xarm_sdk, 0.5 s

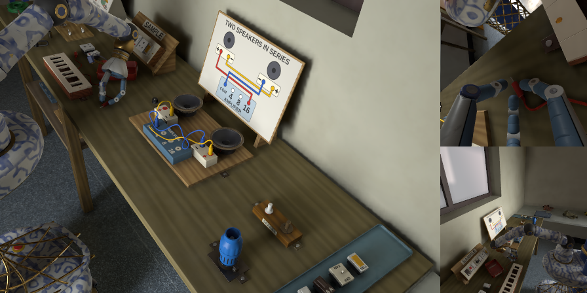R 479 -16 26, -69 -20 -69, 66 20 -72, 24, tips 0 -20 146, 17 10 147, -17 10 147. Base. Camera -258 -992 850, 64 41 -65, 59 -80 8
arm.set_servo_cartesian([479.5, -16.2, 26.1, -134.0, -0.1, 106.6])
arm.set_gripper_position(142)
arm.move_thumb(0.0, -19.9, 146.5)
arm.move_index(16.9, 10.2, 146.6)
arm.move_middle(-17.4, 10.0, 146.6)
base.move(0.0, 0.0, 0.0)

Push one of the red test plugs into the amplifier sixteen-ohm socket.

arm.set_servo_cartesian([478.8, -16.9, 16.2, -133.0, -0.4, 106.5])
arm.set_gripper_position(148)
arm.move_thumb(0.0, -19.8, 146.6)
arm.move_index(17.8, 10.8, 147.1)
arm.move_middle(-17.2, 11.4, 147.1)
base.move(0.0, 0.2, 0.0)
